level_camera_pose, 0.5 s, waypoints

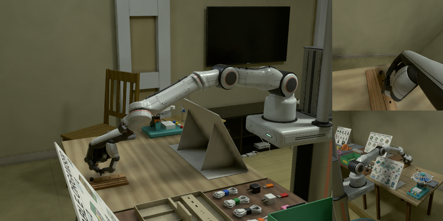R -270 593 1271, -12 98 -18, -94 -6 33, 1, tips 25 49 154, 26 79 156, 10 63 90, -14 59 81, -31 59 73. Base. Camera 631, 0 26 97, 100 1 0
R433648568488598482406494533001t500500500i500500500m500500500r500500500l500500500 B500500500

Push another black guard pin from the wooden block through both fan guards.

R437632588482598487422494562000t501508497i501493497r500503497l500501499
